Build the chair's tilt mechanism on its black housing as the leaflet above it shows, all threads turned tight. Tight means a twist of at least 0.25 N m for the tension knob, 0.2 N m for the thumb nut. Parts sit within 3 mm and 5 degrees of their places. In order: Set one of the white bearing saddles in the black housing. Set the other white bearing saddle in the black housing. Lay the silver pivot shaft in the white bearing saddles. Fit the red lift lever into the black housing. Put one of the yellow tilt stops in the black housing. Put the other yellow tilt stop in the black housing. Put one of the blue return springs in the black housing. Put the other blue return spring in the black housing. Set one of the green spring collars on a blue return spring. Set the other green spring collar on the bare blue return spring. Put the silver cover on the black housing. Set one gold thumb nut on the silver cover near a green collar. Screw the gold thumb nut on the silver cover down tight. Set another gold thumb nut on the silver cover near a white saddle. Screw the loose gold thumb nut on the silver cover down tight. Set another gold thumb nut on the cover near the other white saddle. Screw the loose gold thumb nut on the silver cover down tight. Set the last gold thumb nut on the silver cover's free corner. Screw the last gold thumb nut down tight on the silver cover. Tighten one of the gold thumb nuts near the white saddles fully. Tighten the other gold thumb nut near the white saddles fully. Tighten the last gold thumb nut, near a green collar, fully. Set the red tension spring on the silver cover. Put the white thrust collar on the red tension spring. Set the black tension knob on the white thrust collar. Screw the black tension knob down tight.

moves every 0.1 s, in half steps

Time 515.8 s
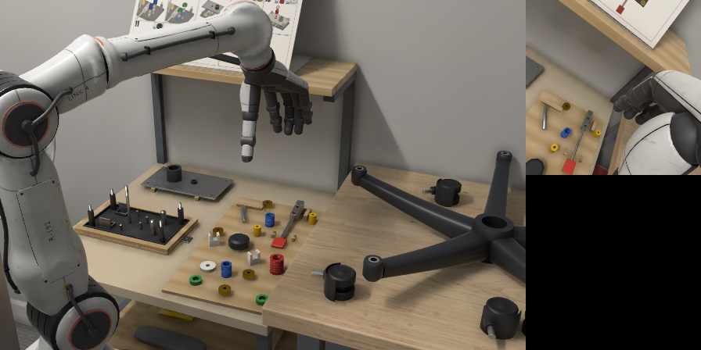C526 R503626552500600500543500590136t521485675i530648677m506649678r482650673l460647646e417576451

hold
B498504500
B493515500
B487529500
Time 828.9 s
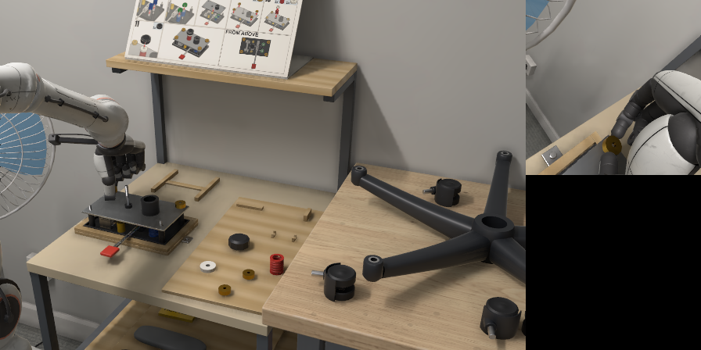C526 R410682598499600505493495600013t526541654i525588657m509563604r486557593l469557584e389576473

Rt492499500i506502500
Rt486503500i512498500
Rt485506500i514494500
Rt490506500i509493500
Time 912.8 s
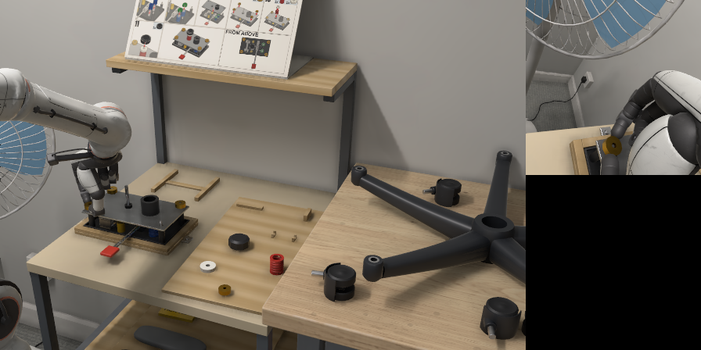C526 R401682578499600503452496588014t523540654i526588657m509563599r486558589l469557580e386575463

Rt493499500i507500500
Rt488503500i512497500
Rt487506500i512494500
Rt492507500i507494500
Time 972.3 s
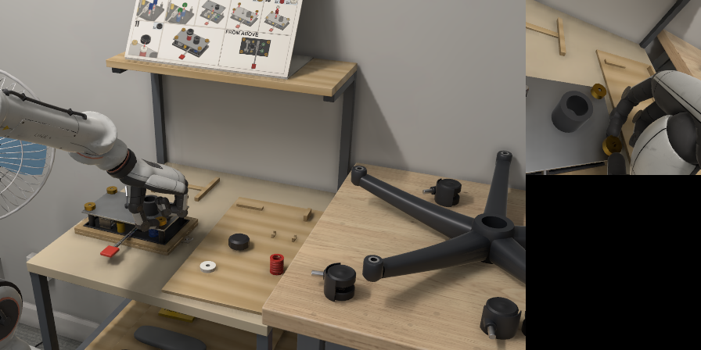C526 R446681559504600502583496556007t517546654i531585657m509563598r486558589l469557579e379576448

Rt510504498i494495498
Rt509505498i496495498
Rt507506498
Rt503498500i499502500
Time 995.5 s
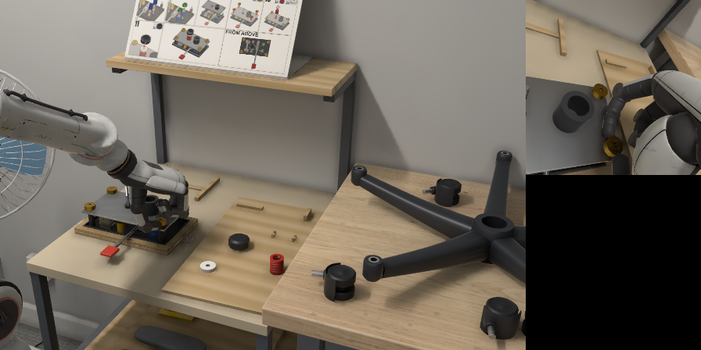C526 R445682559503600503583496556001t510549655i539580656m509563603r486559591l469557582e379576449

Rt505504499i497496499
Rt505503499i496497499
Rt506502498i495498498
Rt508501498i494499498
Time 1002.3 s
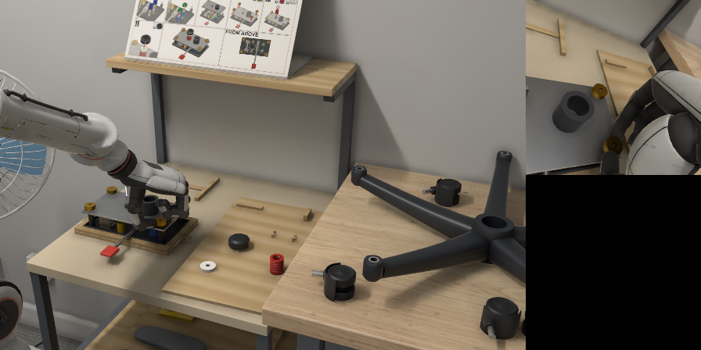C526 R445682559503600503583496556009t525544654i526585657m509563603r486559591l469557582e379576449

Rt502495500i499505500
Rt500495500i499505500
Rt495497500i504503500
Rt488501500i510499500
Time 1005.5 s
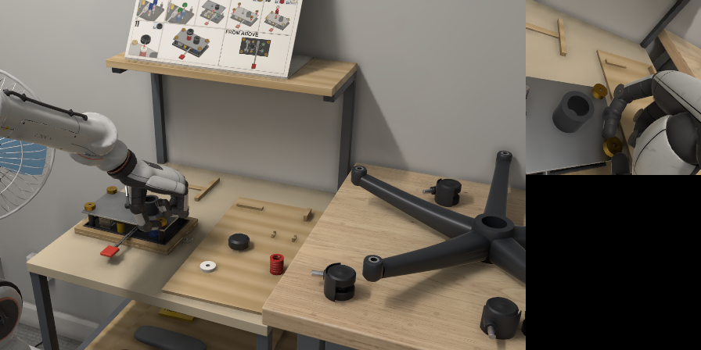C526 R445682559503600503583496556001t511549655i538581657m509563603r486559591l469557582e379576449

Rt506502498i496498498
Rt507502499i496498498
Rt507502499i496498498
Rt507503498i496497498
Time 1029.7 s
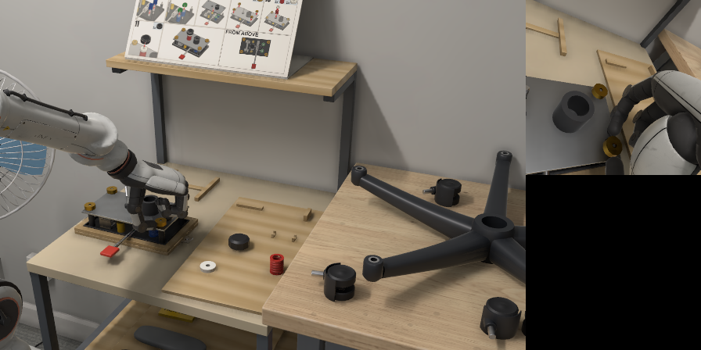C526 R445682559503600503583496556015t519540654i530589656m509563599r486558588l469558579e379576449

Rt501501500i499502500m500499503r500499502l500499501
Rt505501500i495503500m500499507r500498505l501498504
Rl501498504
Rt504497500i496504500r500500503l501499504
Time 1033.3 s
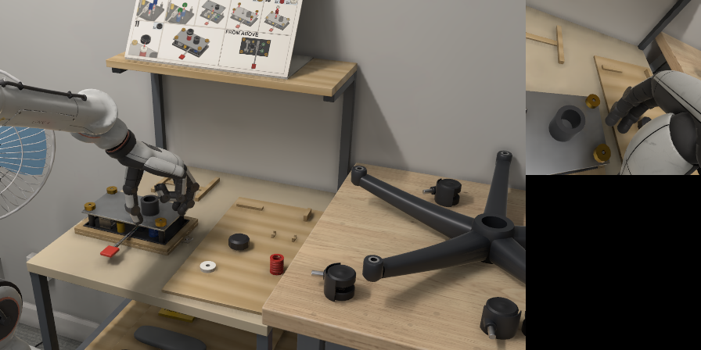C526 R444672559500600500583500555073t522518677i534612678m509614678r486557594l470555584e378576447

Rt500510500i500488500m500488500
Rt500509500i500488500m500488500
Rt500509500i500490500m500488500
Rt500509500i500495500m500495500
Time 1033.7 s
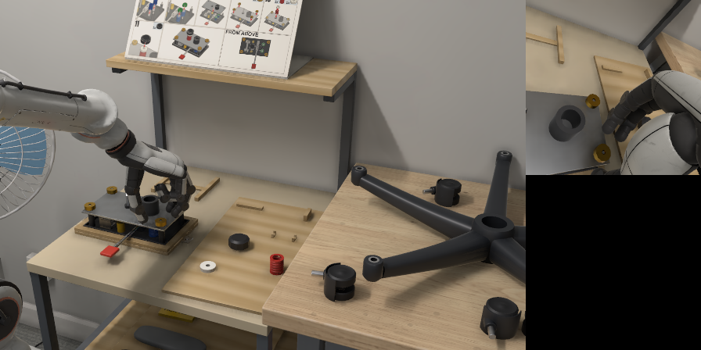C526 R444672559500600500583500555047t522530677i534598678m509598678r486557594l470555584e378576447

Rt500503500i500499500m500501500
Rt500502500i500497500m500498500r500500499l500500499
Rt500501500i500499500m500497500r499500500l501500500
Rm500499500
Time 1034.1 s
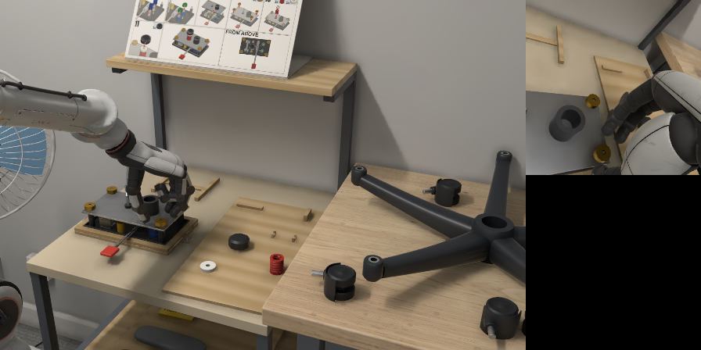C526 R444672559500600500583500555041t522533677i534596678m509597678r486557593l470555584e378576447

Rt500507499i500497499m500499499r500500499l500500499
R501504498t500504500i500499500m500498500r500500501l500500501
R500508497t500506499i500497500m500497500r500500499l500500499
R500514497t499500501i500501501m500500501r500500501l501500501
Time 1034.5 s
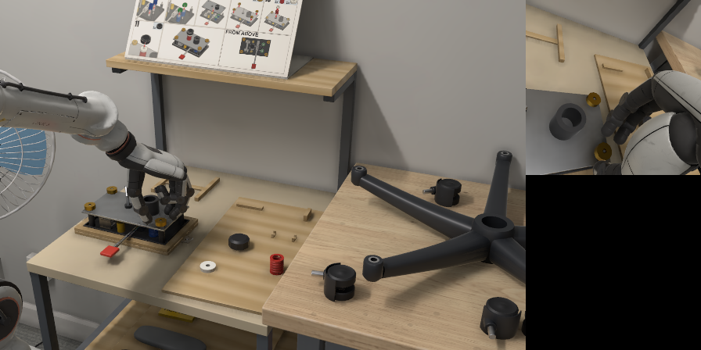C526 R444673559500600500583500555033t522539676i534593678m509595678r486557593l469555584e378576447

R500516500503500500500i500501500m500500501
R500514500
R500508497
hold
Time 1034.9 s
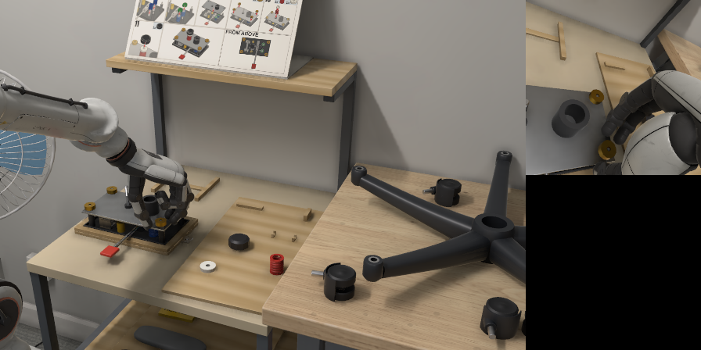C526 R444676559500600501583499555036t521538677i534595678m509595678r486557594l470555585e378576448

R500500500m500500499
hold
Rt500507499i500495500m500494499
Rm500496500
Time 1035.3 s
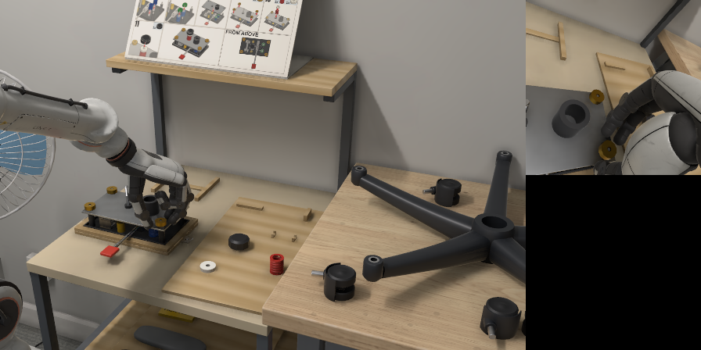C526 R444676559500600501583499555029t521541677i534592678m509592677r486557594l470555585e379576448

Ri500495500m500496500
Rt500504500i500495500m500496500
Ri500495500
Rt500503500i500495500m500496500
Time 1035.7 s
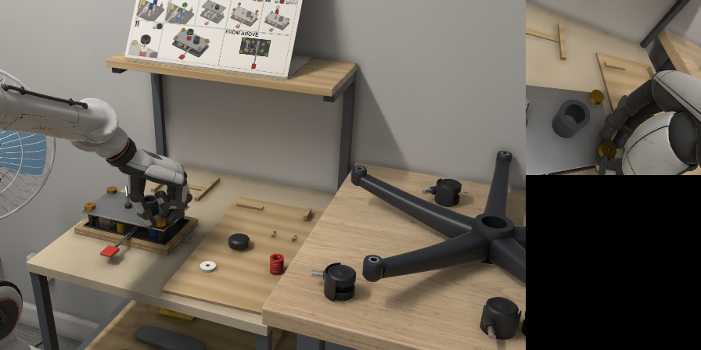C526 R444676559500600501583499555019t521546677i534586678m509587678r486557594l470555585e379576448

Rt500499500i500495500m500501500
Rt501506498i499497499m500498499r500500499l500500499
Rt502519494i498492497m500492497r500500496l500501497
Rt502525492i498489496m499489496l501500496
Rt502519494i498491497m499492497r500500496l501501496
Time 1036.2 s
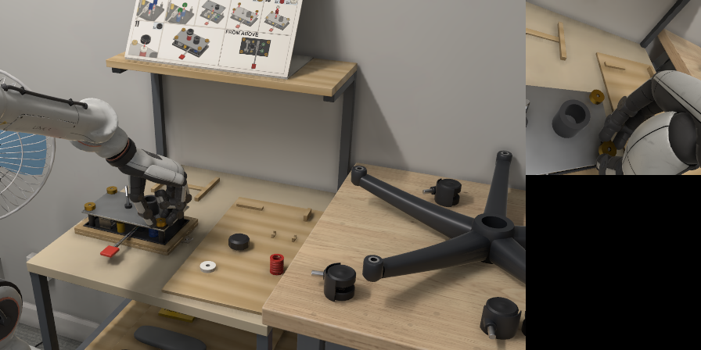C526 R444676559500600501583499555015t522549676i534585678m509586677r486557590l470556581e379576448

Rt502521493i498489496m499491496r500500496l501501496
Rt502524491i498487495m500489495r500500496
Rr500501496l500501497
Rt502527491i498486495m500487495r500501496l500501497
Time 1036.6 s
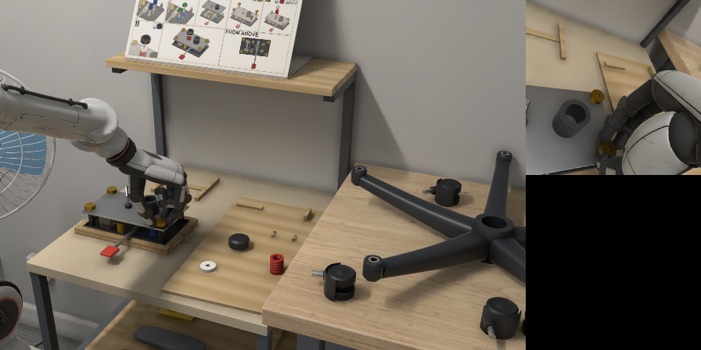C526 R444676559500600501583499555015t522549676i534584678m509586677r486557585l470557577e379576448

Rt502530489i497485494m499486494r500501496l500501497
R501498498t502531488i497484494m499485494r500501496l500501497
R503498497l500501497
Rr499502498l500501498
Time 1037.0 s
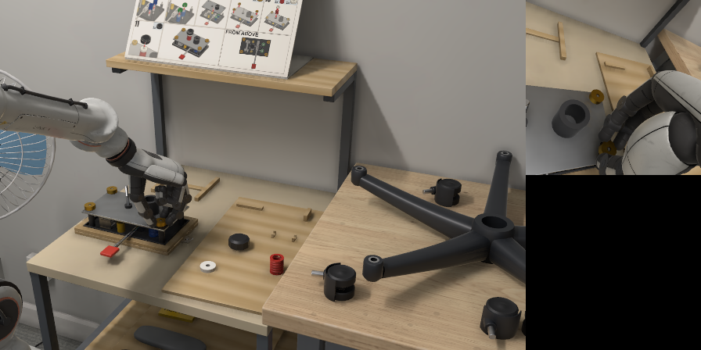C526 R444676559500600501584499555014t522549676i534584678m508585677r486559580l469559573e379576448

hold
hold
R501498498500512500500r500502499
R501498498500526500500
R503498500500532497500
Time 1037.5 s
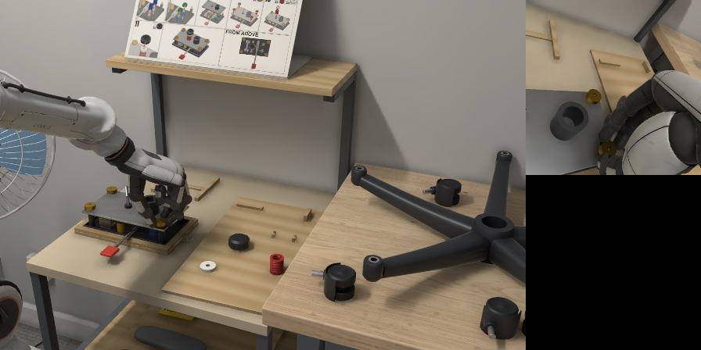C526 R444676559500600501588500547014t521549676i535584677m508585677r486561580l469559572e379576449

R503498500500532497500
R503498500500530500500
R504498498500530500500
R504498498500532500500
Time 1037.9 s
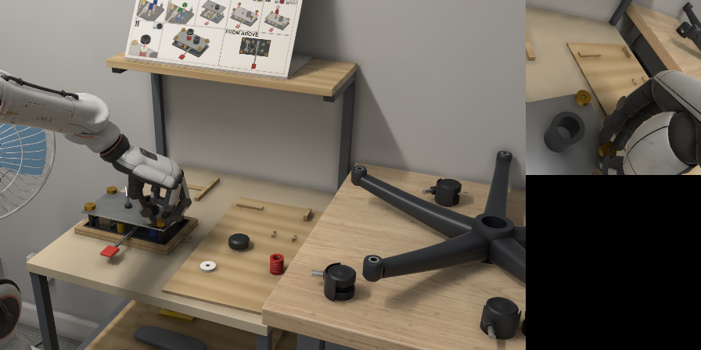C526 R444676559501600502597499525012t518550675i535582677m508585677r486561579l469559572e382575453

R504498498500532500500t507531488
R503498497497532500500
R503498497497532500500t510531488m500486493
R503500497500532500500
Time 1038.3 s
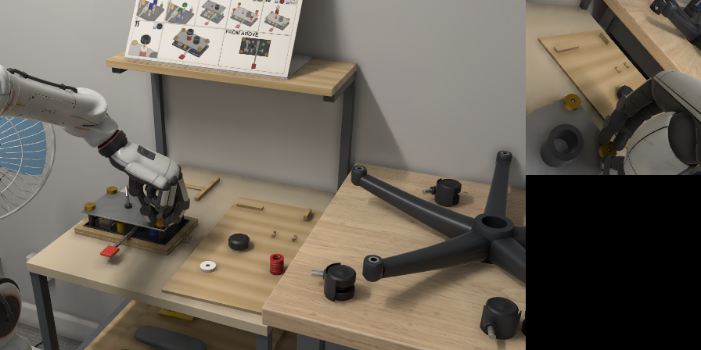C526 R444676560501600501600499502011t516551675i535581677m508585677r486561579l469559572e384575460

R503500497500532500500t512530489
R503502497497532500500
R501508498497532500500t506520492i497493497m499488495
R501508498499532502500
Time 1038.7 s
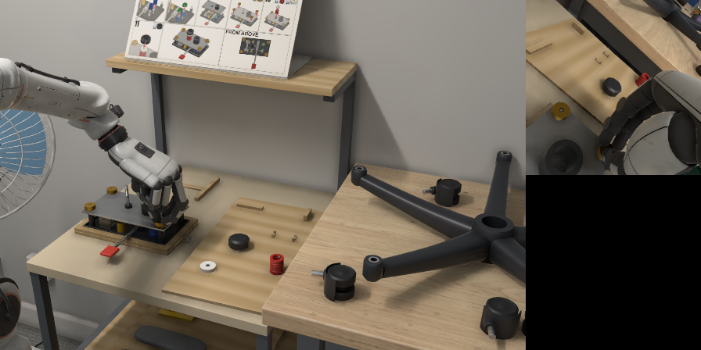C526 R444675560501600502598499478001t518558673i533577675m509584677r486561579l469559572e386575467

R503508497499532502500t507521491i498492497m499487494
R501508496499532502500
R500508494499532502500
R500508494499534502500
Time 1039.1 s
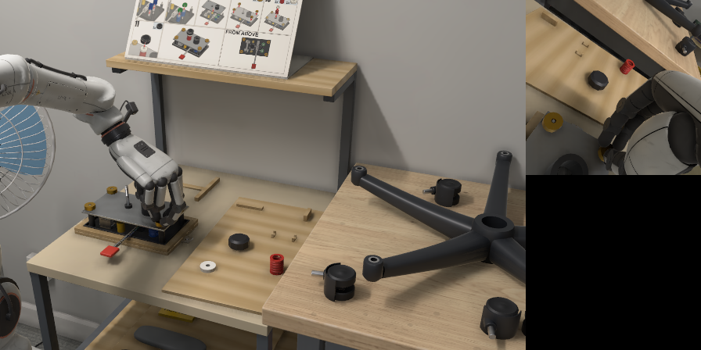C526 R445675560501600502590500457000t515559673i533576675m508584677r486561579l469559572e388576474

R498508496499532502500
R498508496499520502500
hold
hold
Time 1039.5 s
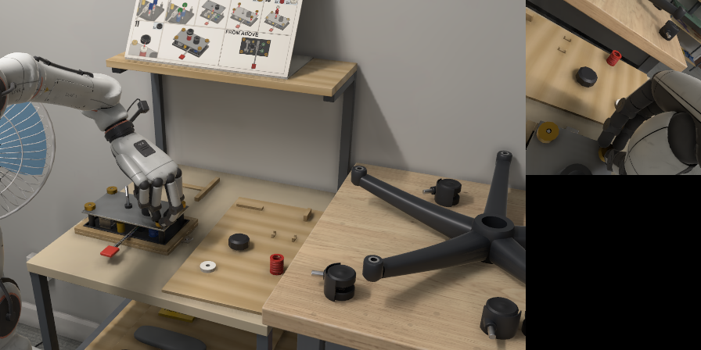C526 R445675560501600501583500444000t514559673i533575675m508584677r486561579l469559572e389577479

R500498497500500500500
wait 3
R500498497500500500500
hold
hold
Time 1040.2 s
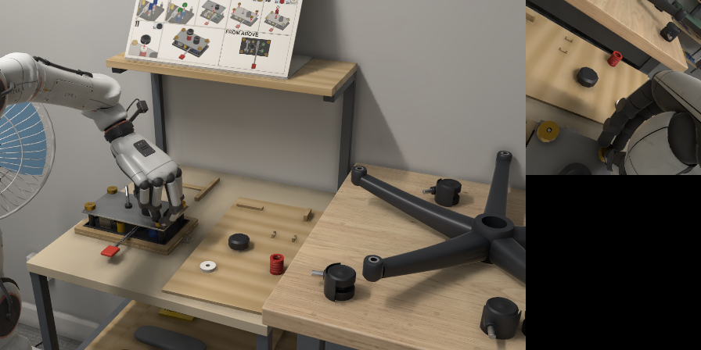C526 R445675560501600501584500445000t514559673i533575675m508584677r486561579l469559572e389577478

hold
Rt510520492
Rt509516494i498497498m500490495r500500501l501500501
Rt508499500i500507501m500499498r499500504l501498505
Rt507482504i502515503m501509501r500497511l501497509
Rt506478505i502516503m500512502r500497511l501497509
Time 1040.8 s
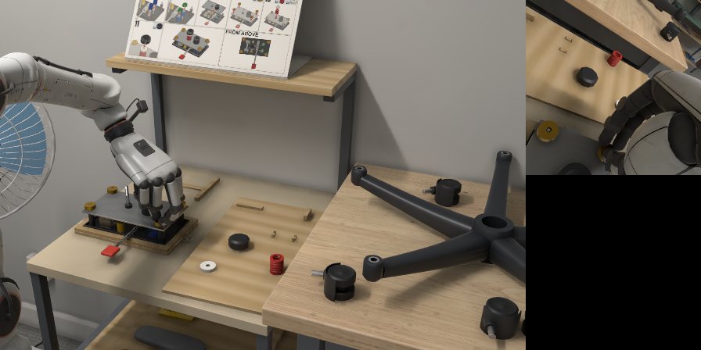C526 R445675560501600501584500445007t519556673i534582676m509586676r486560585l469557578e389577478

Rt503477504i500515502
Rt501490501i499508501r500499504
Rt500498499i499503500l500500502
Rt500502500
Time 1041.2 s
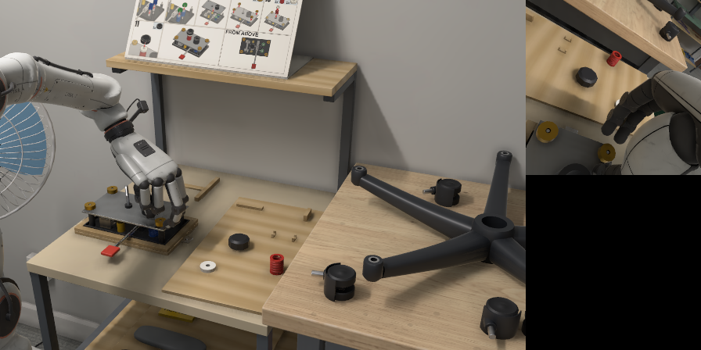C526 R445675560501600501583500445040t521535677i534596678m509596678r486557594l470556584e389577478

Rt500502500
Rt500501500
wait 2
R501500498500496500500t500501499m500499499
R503500497499490502500t500501500i500499500
R503500497499480502500
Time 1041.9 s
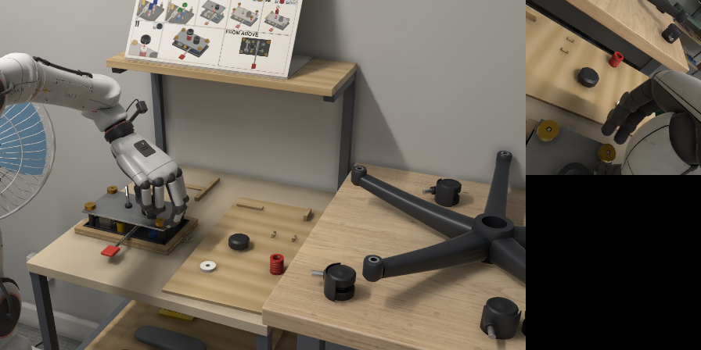C526 R445675560501600501585500448037t522538676i534595678m508596677r486557594l469556584e389577478

R500498497500470500500
R498498499501466498500
R497500497501464498500
R500500497500464500500
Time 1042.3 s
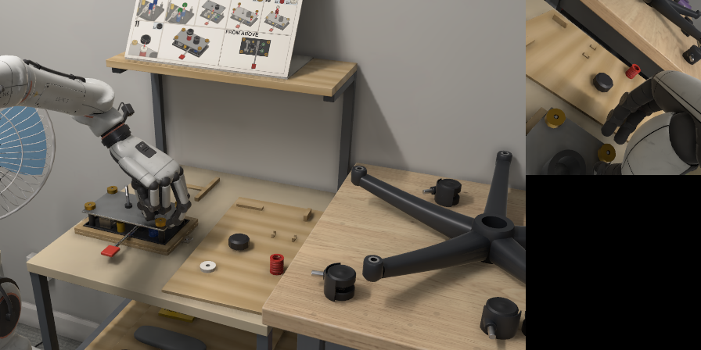C526 R445675560501600500595499470036t522538677i534595678m508595677r486557594l469556584e387576470

R500500497500464500500
R500500497500466500500
R498500496501464498500
R500498497503464500500
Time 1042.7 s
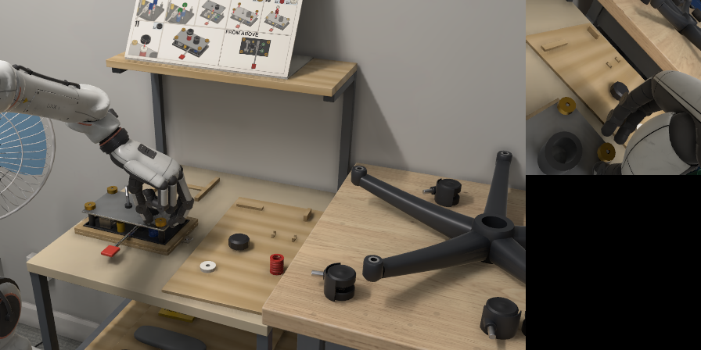C526 R445676560501600500600499498036t522538677i534595678m508595677r486557594l469556584e385575462

R500498497502466501500
R500500497500464500500
R500500497501464498500
R500500497501466498500
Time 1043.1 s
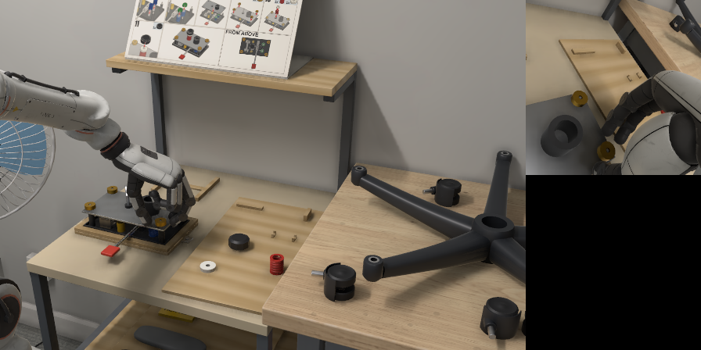C526 R444676559501600500597499525036t522538677i534595678m509595677r486557594l469556584e382575454

R500500497500466500500
R500500497502466501500
R500500497503470500500
R500498497501480498500
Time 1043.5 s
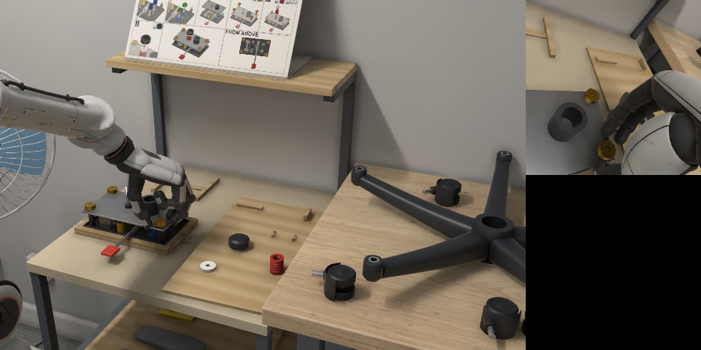C526 R444676559501600500587499549036t522538677i534595678m509595677r486557594l469556584e380576449

R501498498500488500500
R500500500502494501500
R500500500
hold
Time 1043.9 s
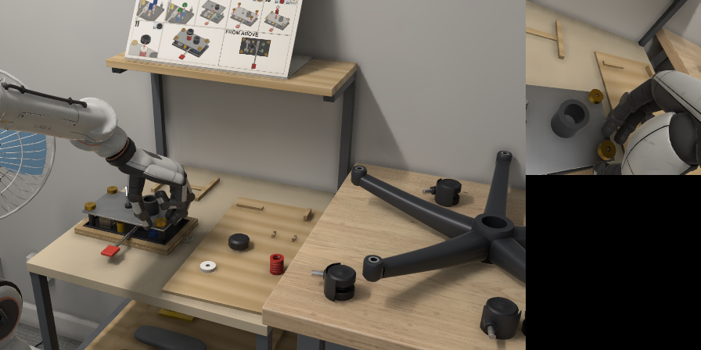C526 R444676559501600500584499554036t522538677i534595678m508595677r486557594l469556584e379576448

Rt500503500i500498500m500498500
Rt500505500i500496500m500496500
Ri500496500
Rt499504500i500496500m500496500
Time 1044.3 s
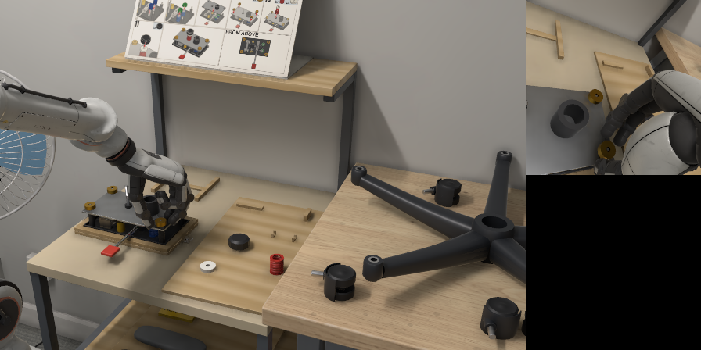C526 R444676559501600500584499554028t522542677i534591678m508592677r486557594l469556584e379576448

Rt499504500i500496500m500496500
Rt500504500i500496500m500496500
Rt500504500i500495500m500496500
Rt500500499i500495500m500496501
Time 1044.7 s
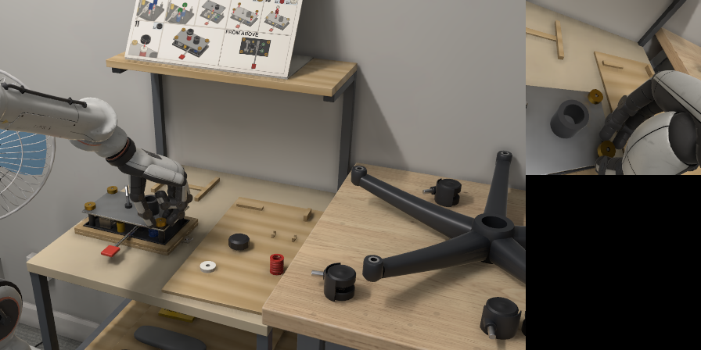C526 R444676559501600500584499554019t521546677i534586678m508586678r486557594l469556584e379576448

Rt500499500i500501500m500496501
Ri500501500m500495500
Rm501494499
Rt501511497i499492498m500495497r500500498l501500499
Rt502521493i498488496m499491495r500500496l501501496
Rt503529490i497485495m499486493r500500496
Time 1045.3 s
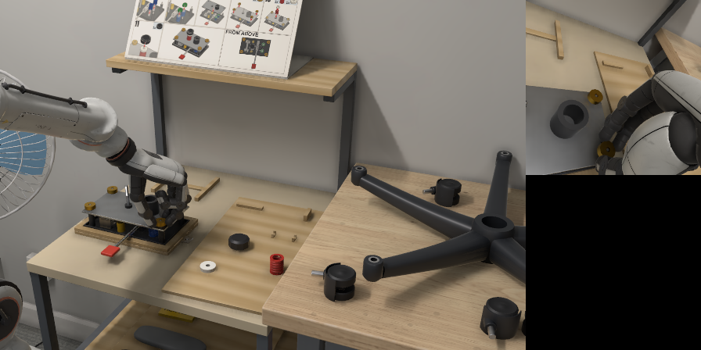C526 R444676559501600500584499554015t521547676i534585678m509583678r486557592l470556583e379576448

Rt502522493i498488496m500489495r500500496l501501496
Rt503523492i498487496m500488495r500500496l501501497
Rt503526491i498486495m499487494r500501496l501501497
Rt503521493i498489496m499489495r500501496l500501497
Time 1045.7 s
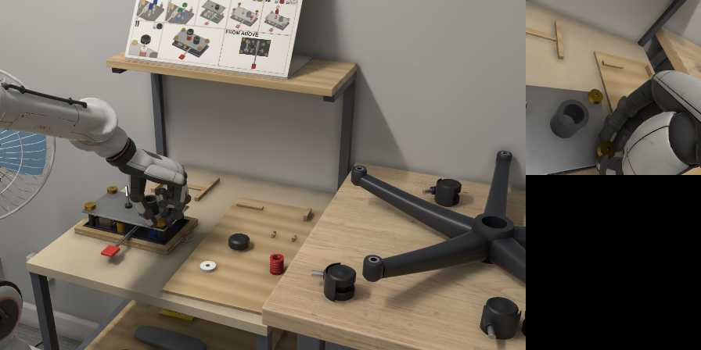C526 R444676559501600500584499554014t521548676i534584678m509582678r486557587l470557578e379576448

Rr500501496l500501497
Rr499501496l500501497
Rr499501496l500501497
R498498499
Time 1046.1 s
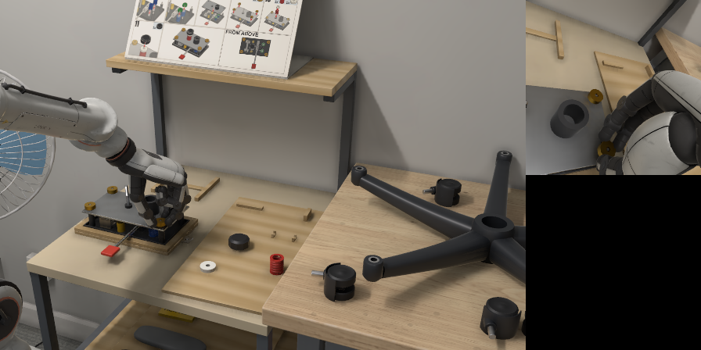C526 R444676559501600500584499554014t521548676i534584678m509582678r486558582l469559574e379576448

Ri497489496r500502498l500500498
Rt503523492i497488496l500500499
Rt503526491i497486495m499487494r500502499
Rt504529489i497484494m499485493
Rt504531488i497483494
R498500499500506500500m499485492
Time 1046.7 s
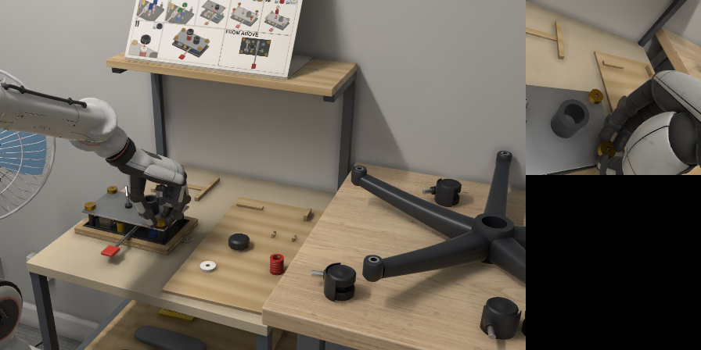C526 R444676559501600500585499553013t521549676i534584678m508582678r486561579l469559572e379576448

R498500499500520500500
R498498499500530500500
R500498500500532500500
R500498500498532499500
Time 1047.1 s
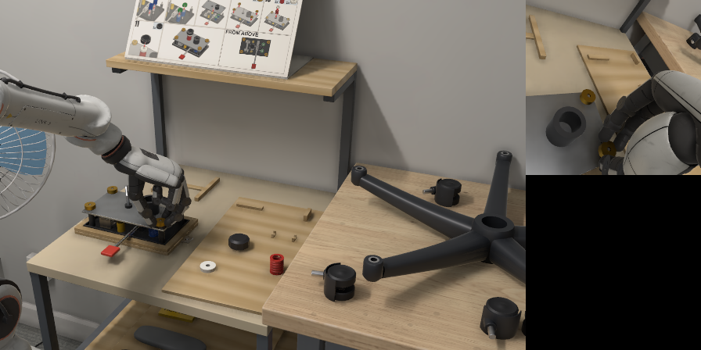C526 R444676559501600501594499535013t517549675i534583678m508584678r486561579l469559572e381575451

R500498497497532500500t509530489m500483492
R500500497499532502500
R498498499500532500500
R500498500500532500500
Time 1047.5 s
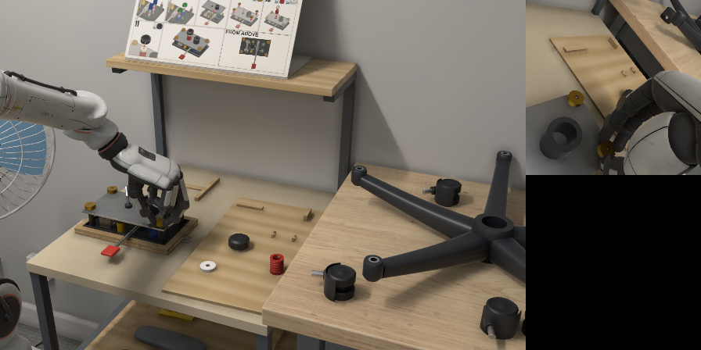C526 R444676559501600501599499511012t516550675i535584678m509582677r486561579l469559572e383575456

R499500502499530502500t512529489i495483494
R499500502499530502500
R500500500500532500500
R500500500500532500500t515529489i496482493
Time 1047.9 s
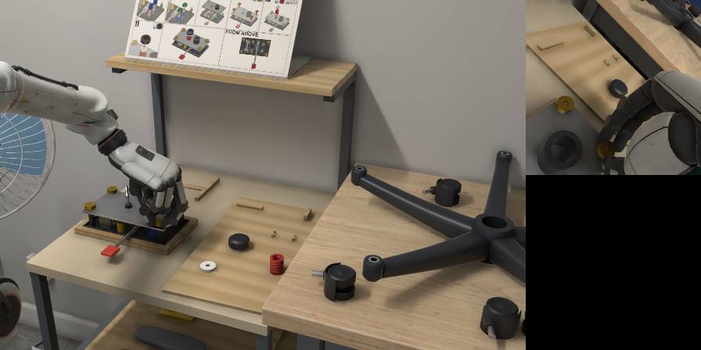C526 R444676559501600501599499488012t514550675i534584678m509582677r486561579l469559572e385575463

R500500500499532502500
R500500500499528502500t517530489
R500500500499520502500
R498500499497514500500t518530488
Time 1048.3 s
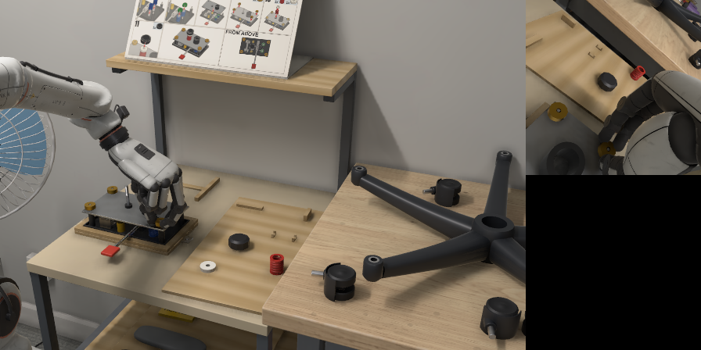C526 R444676560500600500596500471012t518550675i534583678m509583678r486561579l469559572e387575469

R500500497498512499500
R500502497500512500500
R500498497500500500500t514529489m499482491
hold
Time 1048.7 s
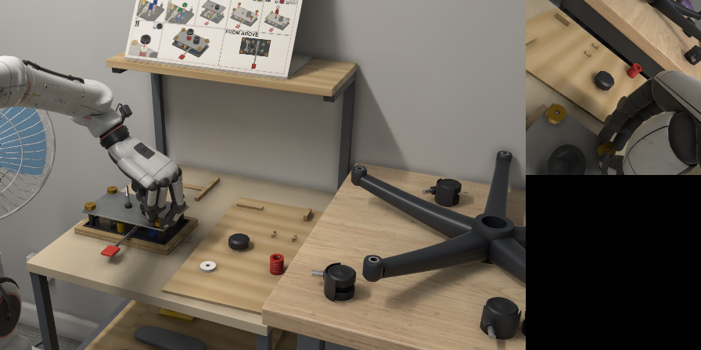C526 R444675560501600500595500469010t521552675i534583678m509583678r486561579l469559572e387576471

R500500497
Rt500522491i498488496m499484493
Rt500523491
R500500500500500500500
Rt501523490m499484492
hold
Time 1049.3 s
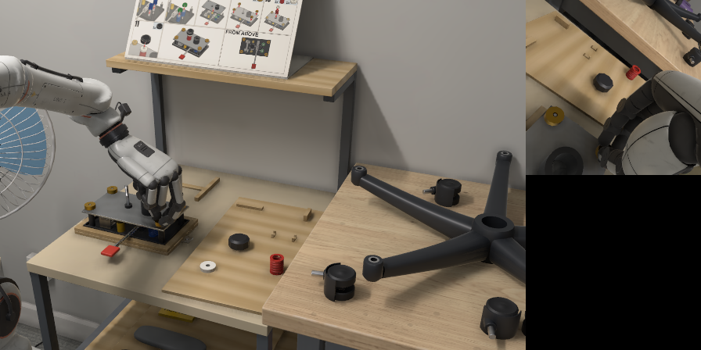C526 R444675560501600500595499469000t524557674i533577676m508581678r486561579l469559572e387576470

hold
hold
R501500498
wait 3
Rt501521492i498490496m500486493
Rt499509496i499499498m500495495r500499502l501498503
Rt498490502i501512501m501508499r500498505l501498505
Rt497479503i501513501m500514500r500499509l501497510
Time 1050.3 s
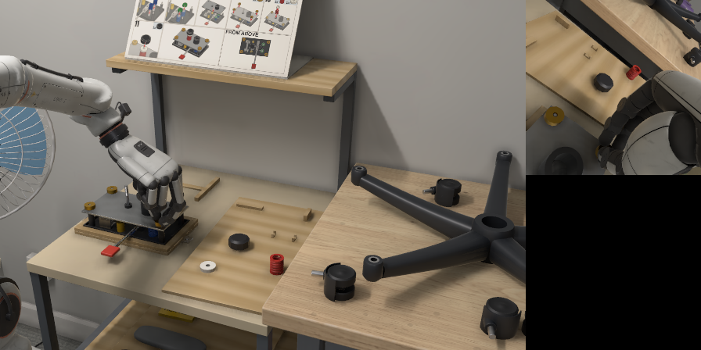C526 R444675560501600500595499469003t524557674i532579676m508582676r486559582l469557575e387576470

Rt497477503i501518503m501515502r500498507l501498509
Rt498478502i500510501r500499503
Rt500494500m500503500r500500503
Rt500501500r500500503l500500501
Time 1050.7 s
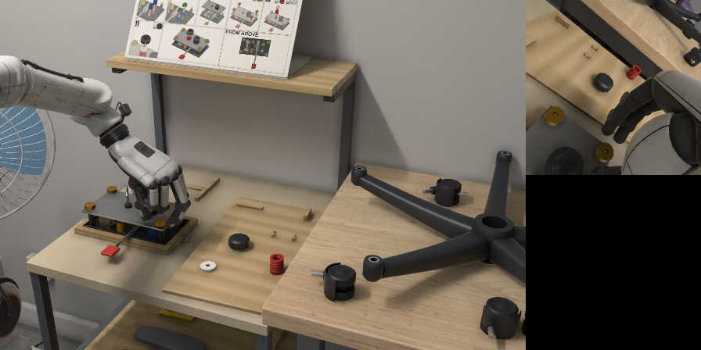C526 R444675560501600500595499469042t521533676i533596678m509597678r486558590l470555584e387576470

hold
Rt500503500r500499502
R498498499r500499502
hold
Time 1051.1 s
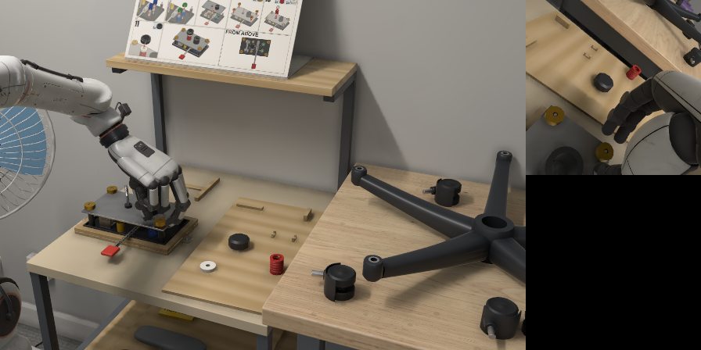C526 R444675560501600500595499469039t521537676i533597678m509597678r486557593l469555584e387576470

hold
R500504500500494500500
R498508499500488500500t500504500i500499500m500498500r500500499l501500499
R498508499500478500500t500501500r499500500l501500500
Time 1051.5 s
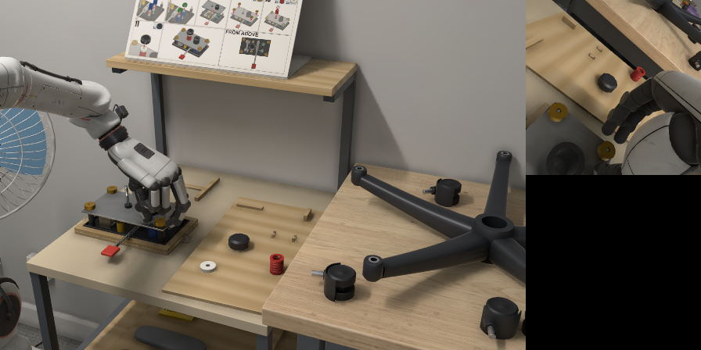C526 R444676560501600500597499475036t521539676i533596678m509596678r486557593l470555584e387576469

R500504497500470500500t500503500i500499500
R500500497500466500500t500498500r500500501
R500500497500464500500
R500502497502464501500
